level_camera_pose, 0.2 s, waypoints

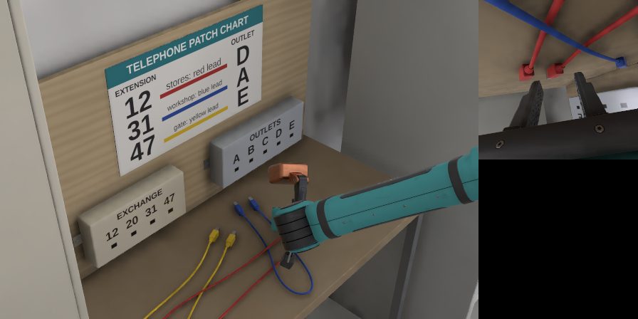R 129 922 1068, 8 58 81, -100 0 9, 42. Camera 955, 0 58 81, 100 0 0
R532731517508558581400500509042

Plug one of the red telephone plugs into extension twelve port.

R533734520508558581400500509042
